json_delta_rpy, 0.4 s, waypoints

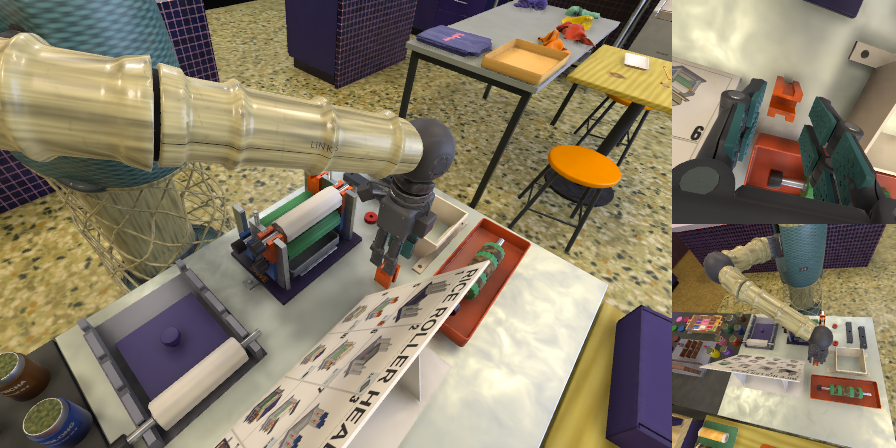R 829 -19 942, 0 -1 -100, 21 98 -1, 44. Base. Camera 914 -418 1432, -32 60 -73, 86 51 5

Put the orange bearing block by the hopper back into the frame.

{"arm": {"position": {"x": -0.7, "y": 1.1, "z": -42.8}, "rotation": {"roll": 0.5, "pitch": -0.2, "yaw": 0.0}}}
